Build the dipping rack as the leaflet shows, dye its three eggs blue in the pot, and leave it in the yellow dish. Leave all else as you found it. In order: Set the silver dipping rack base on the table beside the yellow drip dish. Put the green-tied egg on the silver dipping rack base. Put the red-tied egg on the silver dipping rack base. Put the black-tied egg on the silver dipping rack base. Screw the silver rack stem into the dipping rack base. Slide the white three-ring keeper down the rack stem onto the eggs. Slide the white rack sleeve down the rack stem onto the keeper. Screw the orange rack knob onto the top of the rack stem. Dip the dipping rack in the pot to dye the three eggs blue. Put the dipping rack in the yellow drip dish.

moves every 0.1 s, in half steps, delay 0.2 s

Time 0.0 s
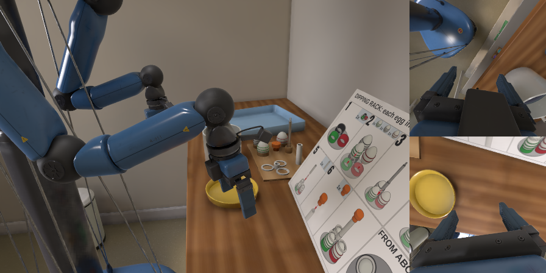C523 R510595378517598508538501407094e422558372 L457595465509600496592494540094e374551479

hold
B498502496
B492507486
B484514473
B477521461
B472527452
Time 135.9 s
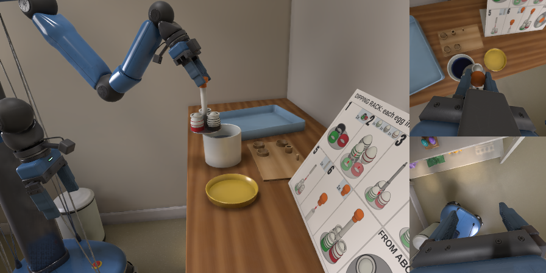C523 R405595386519598502504501400094e320558411 L496542457549585481463500407032e411546486

L516514521
L502508505
L497502499
hold
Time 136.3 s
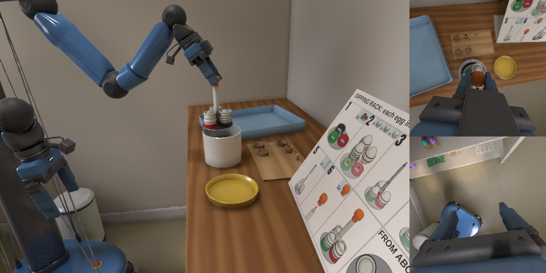C523 R405595386519598502504501400094e320558411 L504545467551585486472501404032e414545490

hold
hold
hold
hold
L496494502
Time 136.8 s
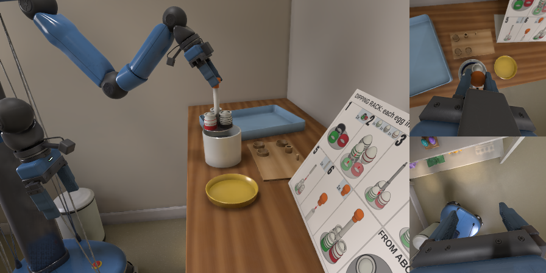C523 R405595386519598502504501400094e320558411 L504546467551585486472501404032e413545490

L496492502
hold
hold
hold
L509504505498500501500
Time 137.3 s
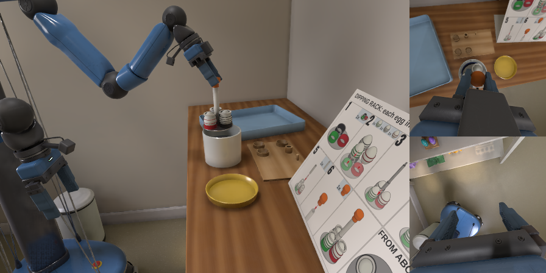C523 R405595386519598502504501400094e320558411 L504546467551585486472501404032e413545490

L519516509
L517532508
L506546504
L498550501
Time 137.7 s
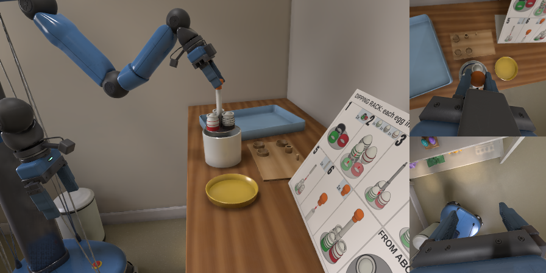C523 R405595386519598502504501400094e320558411 L507548468550585485472500404032e414545491

L496546500
L496540500
L498534501
L498530501
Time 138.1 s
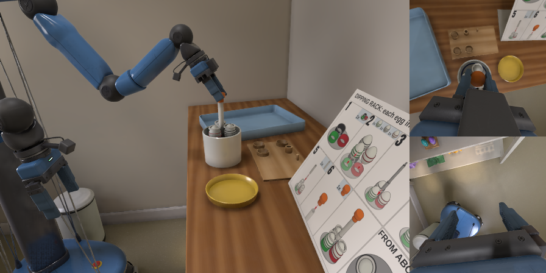C523 R405595386519598502504501400094e320558411 L507560468550585485472500404032e410548492

L498530501
L497532499
L497532499
L496532502
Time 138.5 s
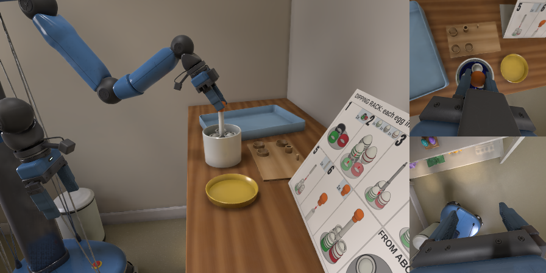C523 R405595386519598502503501400094e320558411 L508568468550585485472500404032e407550493

L498530501
L498524501
L498514501
hold
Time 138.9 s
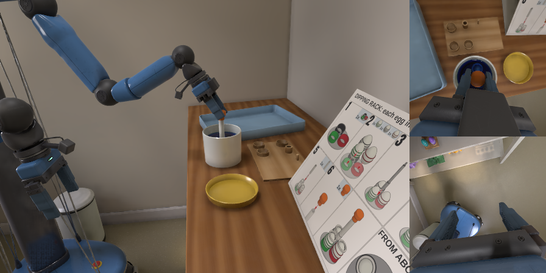C523 R405595386519598502504501400094e320558411 L507575468550585485472500404032e405552493

hold
hold
hold
hold
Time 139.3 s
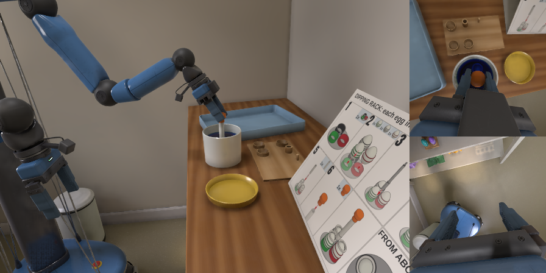C523 R405595386519598502504501400094e320558411 L507577468550585485472500404032e404553494

hold
hold
hold
hold
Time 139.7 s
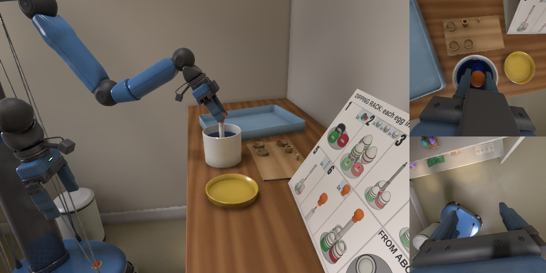C523 R405595386519598502503501400094e320558411 L507576468550585485472500404032e404552494

hold
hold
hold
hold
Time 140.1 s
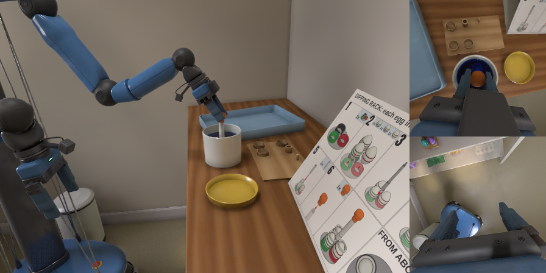C523 R405595386519598502504501400094e320558411 L507576468550585485472500404032e404552494

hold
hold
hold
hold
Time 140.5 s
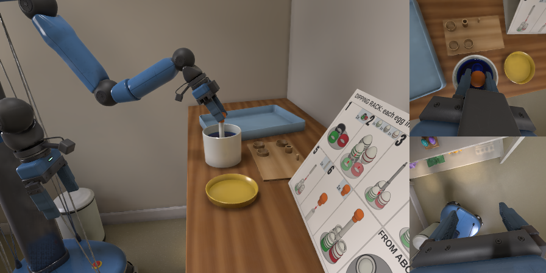C523 R405595386519598502504501400094e320558411 L507576468550585485472500404032e404552494

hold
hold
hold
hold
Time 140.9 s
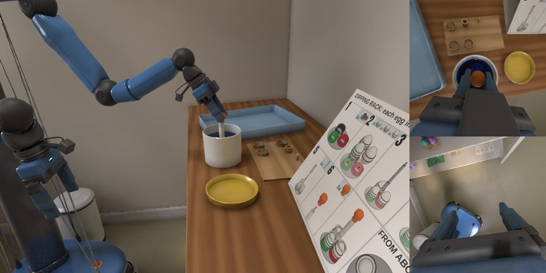C523 R405595386519598502504501400094e320558411 L507576468550585485472500404032e404552494

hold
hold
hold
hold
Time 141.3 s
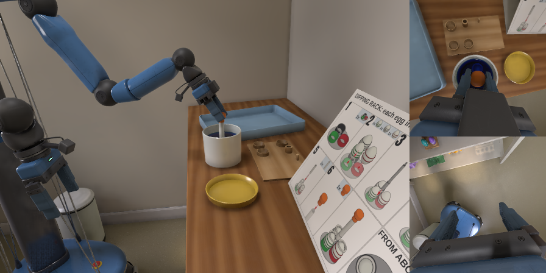C523 R405595386519598502504501400094e320558411 L507576468550585485472500404032e404552494

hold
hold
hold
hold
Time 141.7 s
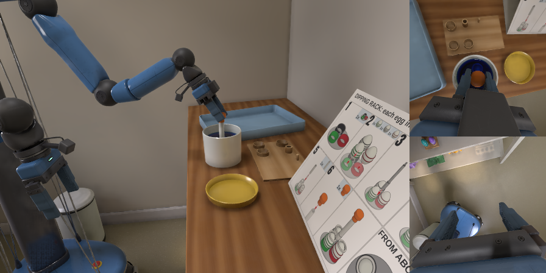C523 R405595386519598502504501400094e320558411 L507576468550585485472500404032e404552494

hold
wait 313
L497484499
L498470501
L500460500
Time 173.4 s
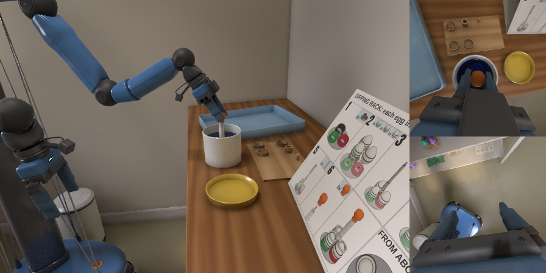C523 R405595386519598502503501400094e320558411 L507576468550585485472500404032e404552494

L500458500
L500458500
L498456501
L498456501
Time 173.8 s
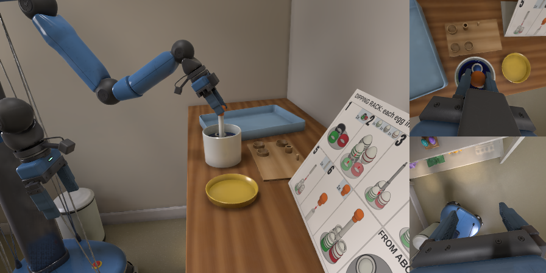C523 R405595386519598502504501400094e320558411 L507569468550585485472500404032e406551493

L497456499
L499456498
L500458500
L498468501
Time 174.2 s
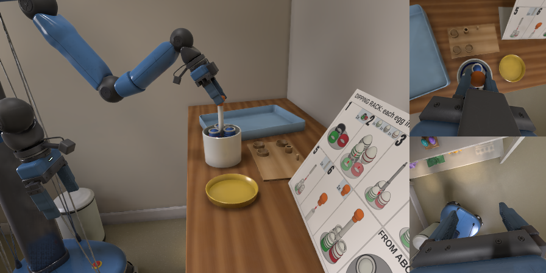C523 R405595386519598502504501400094e320558411 L507561468550585485472500404032e409549492

L498480501
L498488501
hold
hold
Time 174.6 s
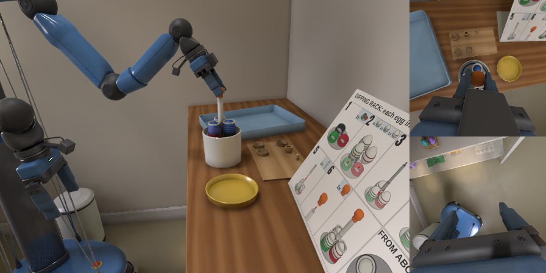C523 R405595386519598502503501400094e320558411 L507554468550585485472500404032e412547492

hold
hold
hold
hold
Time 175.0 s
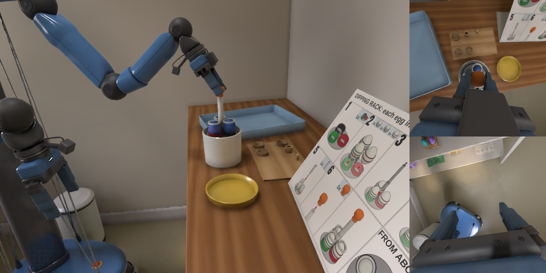C523 R405595386519598502504501400094e320558411 L507554468550585485472500404032e412547492

hold
hold
hold
hold
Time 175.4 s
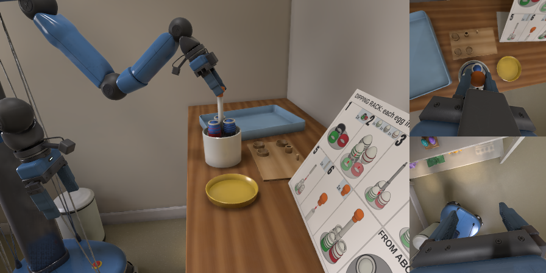C523 R405595386519598502503501400094e320558411 L507554468550585485472500404032e412547492

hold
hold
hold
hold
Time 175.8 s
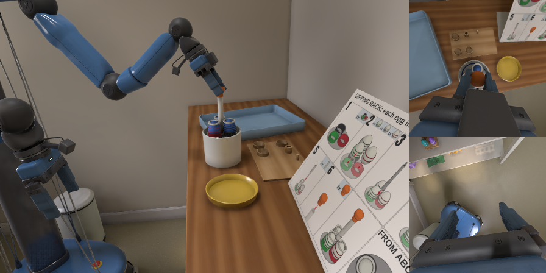C523 R405595386519598502504501400094e320558411 L507554468550585485472500404032e412547492

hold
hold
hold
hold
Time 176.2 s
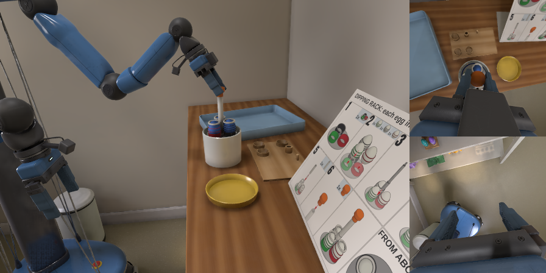C523 R405595386519598502504501400094e320558411 L507554468550585485472500404032e412547492

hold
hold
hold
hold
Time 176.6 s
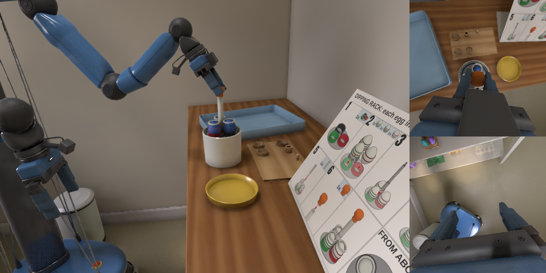C523 R405595386519598502504501400094e320558411 L507554468550585485472500404032e412547492

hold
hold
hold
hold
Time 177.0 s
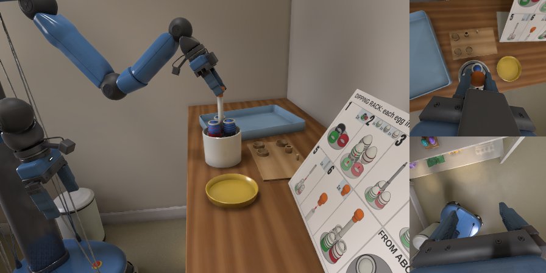C523 R405595386519598502504501400094e320558411 L507554468550585485472500404032e412547492

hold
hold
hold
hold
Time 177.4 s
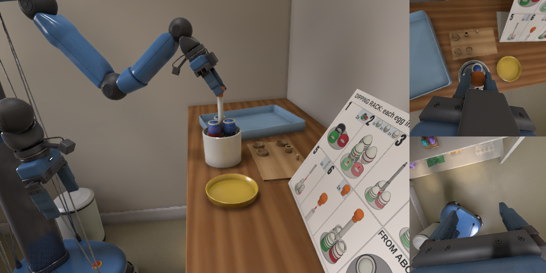C523 R405595386519598502503501400094e320558411 L507554468550585485472500404032e412547492

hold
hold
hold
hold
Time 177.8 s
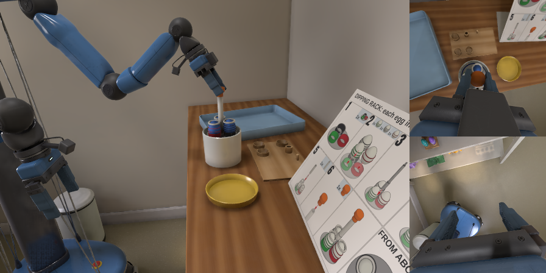C523 R405595386519598502504501400094e320558411 L507554468550585485472500404032e412547492

L498480501
L498464496
L500448485499502498500
L500442467499504498500
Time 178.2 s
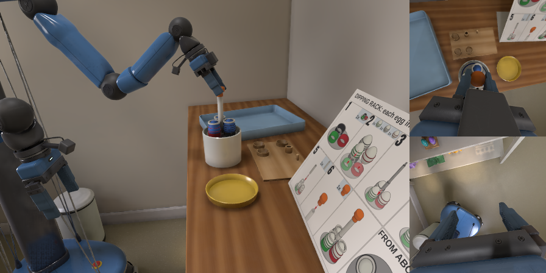C523 R405595386519598502504501400094e320558411 L507553468550585485472500404032e412546492

L501460440499508498500
L501488416500508500500
L503508406500508500500
L503518406500508500500
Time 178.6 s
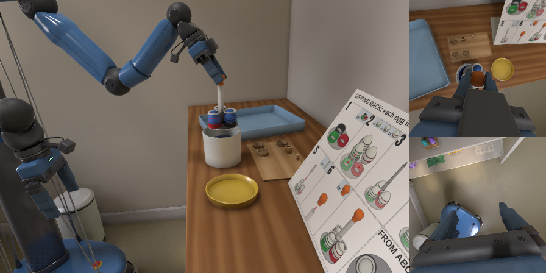C523 R405595386519598502504501400094e320558411 L508543461550585483468500405032e417542488

L503526411498508501500
L503532415497508499500
L503542420499508498500
L502548422500506500500
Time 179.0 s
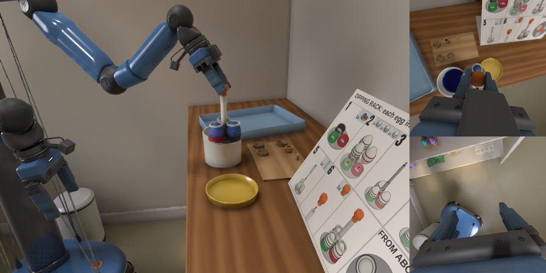C523 R405595386519598502503501400094e320558411 L509548440548585480463499407032e417539479

L501550425500506500500
L501552431500506500500
L501548449
L500540467500502500500
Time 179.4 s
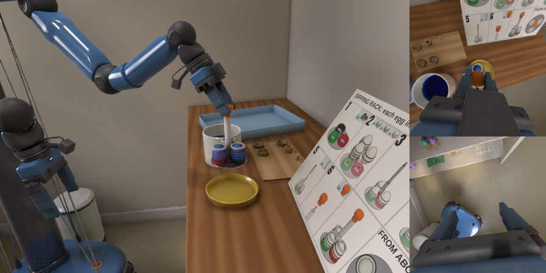C523 R405595386519598502504501400094e320558411 L510559423548585477458499409032e416537472

L500524485
L499510498
L499500503
L497498503
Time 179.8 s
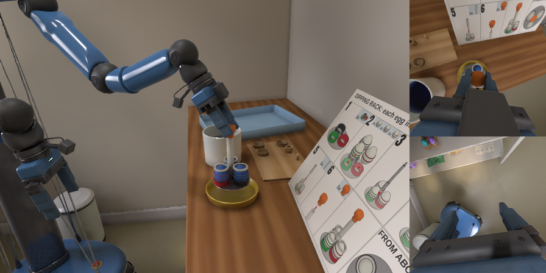C523 R405595386519598502503501400094e320558411 L510568414547585476456499410032e416535468

hold
hold
hold
L499510503
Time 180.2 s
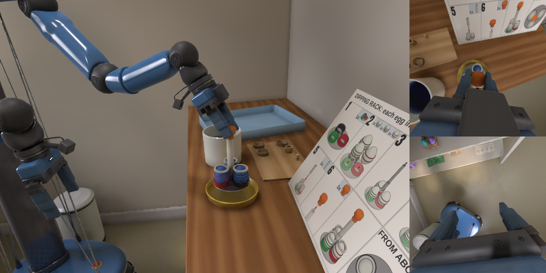C523 R405595386519598502504501400094e320558411 L510569414547585476456499410032e416535469

L498526505
L497534503
L498530501
L498524501
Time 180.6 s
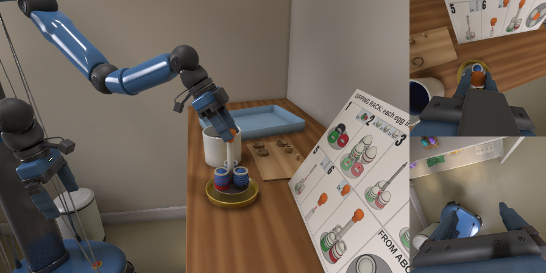C523 R405595386519598502503501400094e320558411 L510572415547585476456499410032e415536469

L498516501500500500538
L498506501
hold
hold
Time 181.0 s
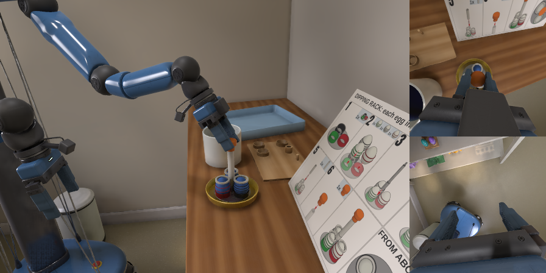C523 R405595386519598502504501400094e320558411 L511578415547585476456499410032e414537470

L498502501
hold
hold
hold
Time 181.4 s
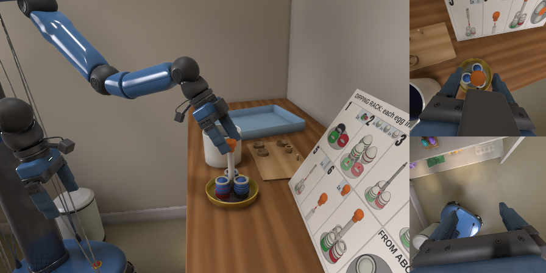C523 R404595386519598502504501400094e320558411 L510578415548585476456499410070e414537470

hold
L495484502
L491466504
L485446507
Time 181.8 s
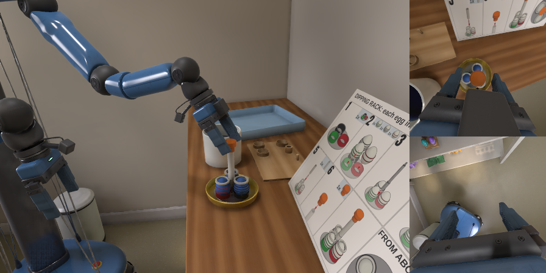C523 R405595386519598502504501400094e320558411 L510579415547585476456499410070e414537470

L482432508
L482424508
L482424508
L483432510
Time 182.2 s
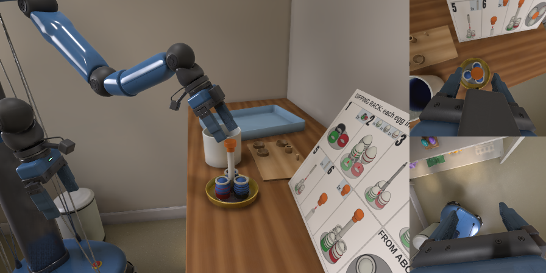C523 R405595386519598502504501400094e320558411 L507568416548585476456499410070e413538470

L486444508
L491464504
L496482502
L498494501
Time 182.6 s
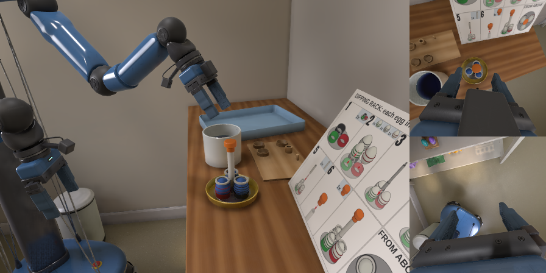C523 R404595386519598502504501400094e320558411 L504553418548585476456499410070e414537469

hold
hold
hold
hold
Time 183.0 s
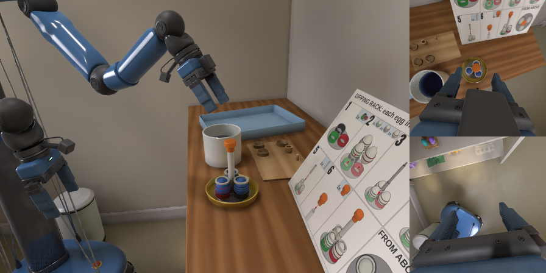C523 R405595386519598502504501400094e320558411 L503551418547585476456499410070e414537469

hold
L501500502
hold
L500500500
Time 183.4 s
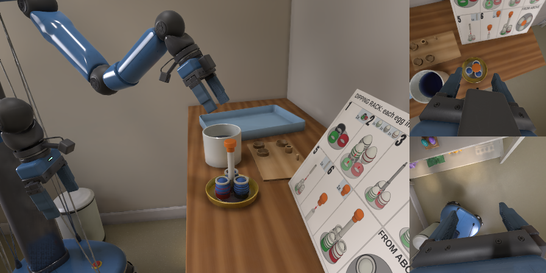C523 R405595386519598502504501400094e320558411 L503551418547585476456499410070e414537469

hold
hold
hold
hold
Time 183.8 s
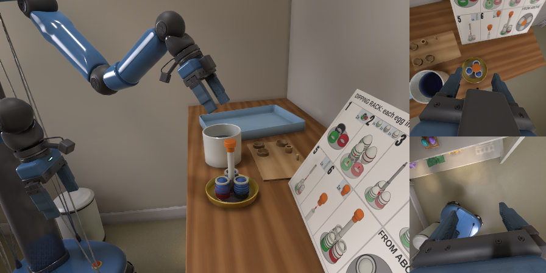C523 R405595386519598502504501400094e320558411 L503551418547585476456499410070e414537469

hold
hold
hold
hold
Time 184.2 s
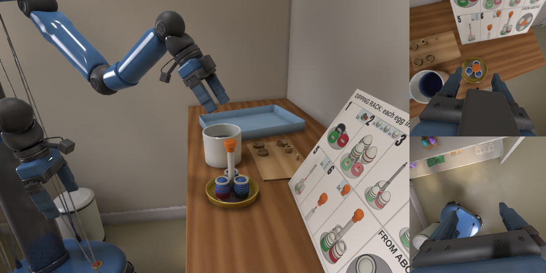C523 R405595386519598502504501400094e320558411 L503551418547585476456499410070e414537469

hold
hold
hold
hold
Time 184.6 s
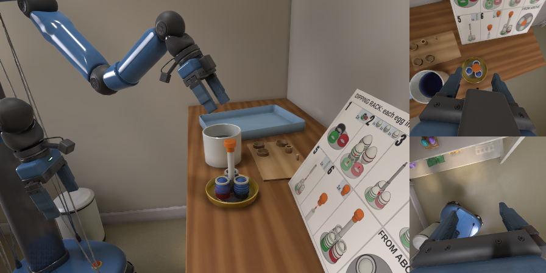C523 R405595386519598502504501400094e320558411 L503551418547585476456499410070e414537469

hold
hold
hold
hold
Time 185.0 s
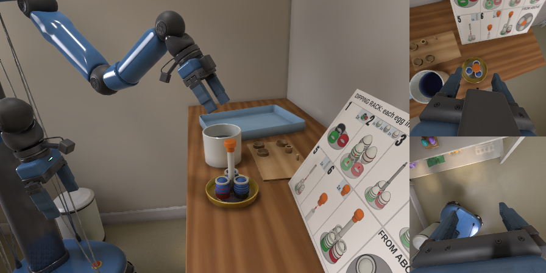C523 R405595386519598502504501400094e320558411 L503551418547585476456499410070e414537469

done
